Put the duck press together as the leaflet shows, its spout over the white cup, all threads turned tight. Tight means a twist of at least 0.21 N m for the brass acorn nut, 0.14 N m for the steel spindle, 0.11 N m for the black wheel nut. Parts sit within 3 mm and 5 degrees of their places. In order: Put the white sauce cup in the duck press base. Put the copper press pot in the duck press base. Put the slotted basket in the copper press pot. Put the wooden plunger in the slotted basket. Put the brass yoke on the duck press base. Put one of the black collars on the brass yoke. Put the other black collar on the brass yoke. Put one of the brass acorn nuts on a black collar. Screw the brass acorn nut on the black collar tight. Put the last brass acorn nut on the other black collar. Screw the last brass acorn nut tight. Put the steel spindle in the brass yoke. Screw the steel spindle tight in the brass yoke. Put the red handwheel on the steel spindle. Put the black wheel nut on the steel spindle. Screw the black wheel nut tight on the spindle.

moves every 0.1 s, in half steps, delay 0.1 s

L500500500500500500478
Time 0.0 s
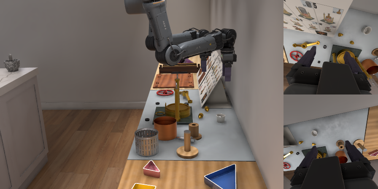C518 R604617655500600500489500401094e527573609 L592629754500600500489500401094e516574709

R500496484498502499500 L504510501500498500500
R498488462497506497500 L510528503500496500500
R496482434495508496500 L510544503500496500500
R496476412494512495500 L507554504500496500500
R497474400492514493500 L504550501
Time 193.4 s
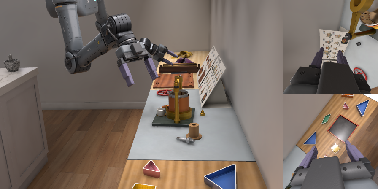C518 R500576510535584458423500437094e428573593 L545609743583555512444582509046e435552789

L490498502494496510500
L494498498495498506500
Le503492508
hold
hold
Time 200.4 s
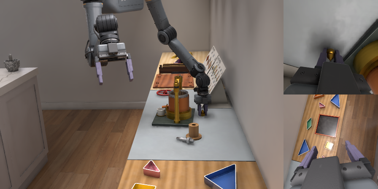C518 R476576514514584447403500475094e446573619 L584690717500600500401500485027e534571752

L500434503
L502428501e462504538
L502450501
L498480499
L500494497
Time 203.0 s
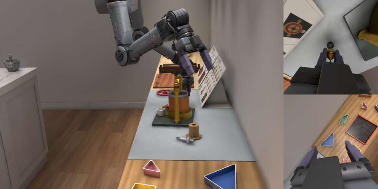C518 R552576535534584458422500437094e480573617 L565676765500600500416500445027e494571780

L505468491500484500500
L508452481500476500500
L514440475500468500500
L515432470500466500500
L513432469500464500500
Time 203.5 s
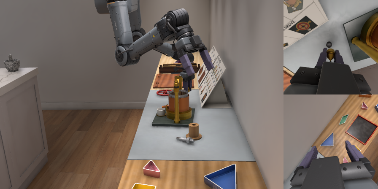C518 R552576535534584458423500437094e480573617 L568662759500600500432500427027e488573773

L513432466502464501500
L510432464502464501500
L510428461500464500500
L504428459500464500500
L498430456500466500500
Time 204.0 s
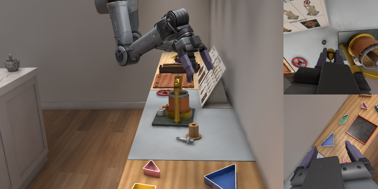C518 R552576535534584458423500437094e480573617 L570642749500600500462500408027e483575759

L488432456500466500500
L470436456499464502500
L453446457499466502500
L438466465502468501500
L433484474502472501500
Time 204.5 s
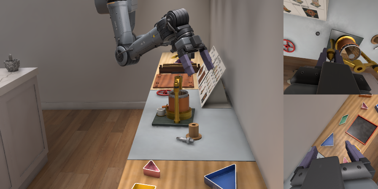C518 R552576535534584458423500437094e480573617 L560627738500600500494500400027e472574753

L451498484500480500500
L474506491500488500500
L491508498500494500500
L496504499
hold
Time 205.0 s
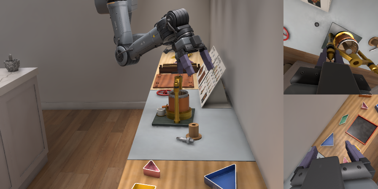C518 R552576535534584458423500437094e480573617 L553628735500600500505500400027e466573756

hold
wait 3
L503502503
L503504503499500502500
L503506503
L500508500
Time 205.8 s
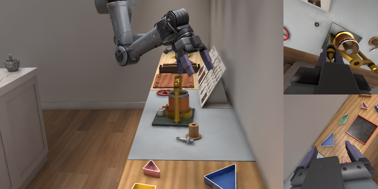C518 R552576535534584458423500437094e480573617 L553628736499600499505499400027e466573755

L500508500
L500506500
L500506500
L500510500500500500513
hold
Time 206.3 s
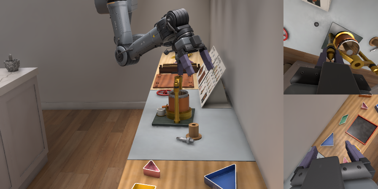C518 R552576535534584458423500437094e480573617 L553630736499600500505500400027e466573756

L500496500
hold
hold
hold
L500500500
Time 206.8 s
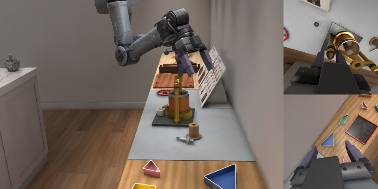C518 R552576535534584458423500437094e480573617 L553630736499600500505500400040e466573756

hold
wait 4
L500500500500456500500
L500502500502412501500
L500502500502400501500
L500500500503398500500
